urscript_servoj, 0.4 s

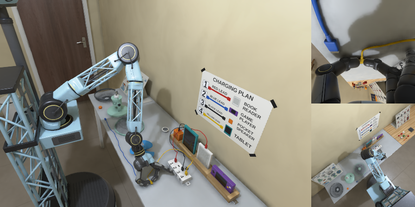R joints -1 57 -39 132 -20 -25 -5, 482 -392 7, 20 -48 -85, 98 17 13, 8, tips 0 -20 156, 30 119 162, 0 11 160, -30 119 161. Torso joints 500. Base. Camera 206 -1011 940, 36 78 -52, 91 -41 2
servoj([-0.0158, 0.9944, -0.6877, 2.2974, -0.3506, -0.4335, -0.0822])
rq_move(242)
set_thumb([0.000, -0.020, 0.156])
set_index([0.030, 0.119, 0.162])
set_middle([0.000, 0.011, 0.160])
set_ring([-0.030, 0.119, 0.161])
set_torso([0.500])
set_base([0.000, 0.000, 0.0000])

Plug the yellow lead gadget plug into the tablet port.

servoj([-0.0168, 1.0014, -0.6850, 2.2961, -0.3433, -0.4441, -0.0794])
rq_move(255)
set_thumb([0.000, -0.018, 0.156])
set_index([0.030, 0.109, 0.169])
set_middle([0.000, 0.006, 0.157])
set_ring([-0.030, 0.110, 0.169])
set_base([0.000, 0.000, -0.0002])
